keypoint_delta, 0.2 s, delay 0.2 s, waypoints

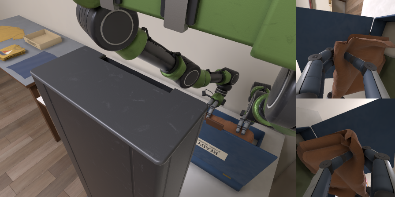R 435 711 543, -59 26 -76, -33 -94 -6, 3, tips 0 9 139, 12 29 146, -12 29 146. L 298 711 648, -58 35 -74, 21 94 28, 3, tips 0 2 142, 12 -19 147, -12 -17 147. Base. Camera 965, 1 67 74, 100 -2 0

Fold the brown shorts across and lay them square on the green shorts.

R504518504501508504503517503t500510495i500484496m500484495 L504518504502509505503518506t500482490i500519492m500519492 B500500500
